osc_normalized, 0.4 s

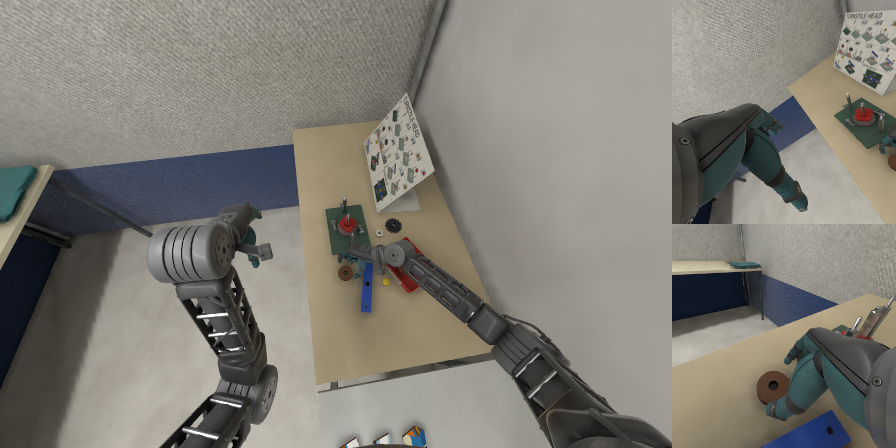R 445 -88 36, -28 39 -88, 81 59 0, 45, tips 15 6 124, 15 87 125, 6 43 74, -10 40 66. L 451 140 380, 0 0 -100, -100 0 0, 96, tips 15 12 123, 21 -106 124, 4 -106 125, -13 -107 122. Base. Head -9 63. Camera 223 -9 847, 45 -7 -89, -15 -99 0

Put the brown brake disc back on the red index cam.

[-0.024, 0.029, -0.045, 0.000, 0.000, 0.000, 0.07, 0.000, 0.000, 0.000, 0.000, 0.000, 0.000, 0.000, 0.000, 0.000, 0.000, 0.000, 0.000, 0.000, 0.000, 0.000, 0.000, 0.000, 0.000, -1.00, 0.000, 0.000, 0.000, 0.000, 0.000, 0.000, 0.000, 0.000, 0.000, 0.000, 0.000, 0.000, 0.000, 0.000, 0.000, 0.000, 0.000]
